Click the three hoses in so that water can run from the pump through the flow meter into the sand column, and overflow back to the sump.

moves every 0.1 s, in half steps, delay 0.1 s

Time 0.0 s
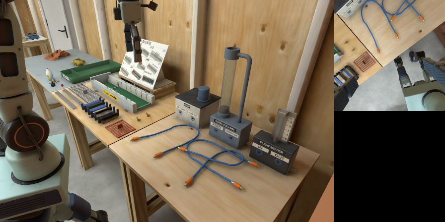C531 R469556445500600500533500406138e408496383

hold
B500498502
B502494509
B504488518
B505481526
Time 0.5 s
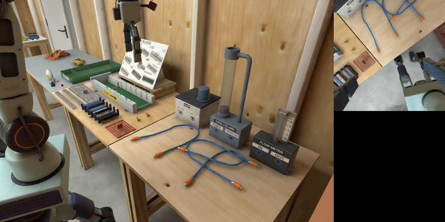C531 R469556445500600500536500407138e409496381

B507476533
B508472539
B509469544
B510467547
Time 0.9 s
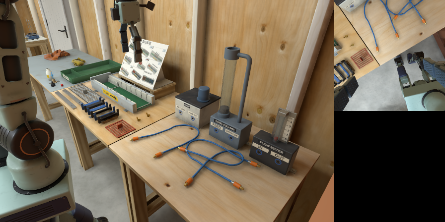C531 R467556444500600500546500411138e415496373

B511466549
B511466548
B510467547
B509470542
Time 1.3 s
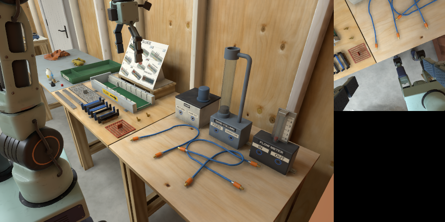C531 R465556442500600500559500419138e424496364

B508474537
B507479531
B505484523
B503490515
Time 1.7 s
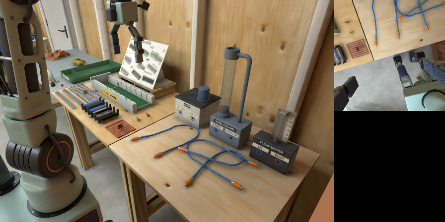C531 R464556440500600500567500425138e431496360

B501495507
hold
hold
hold
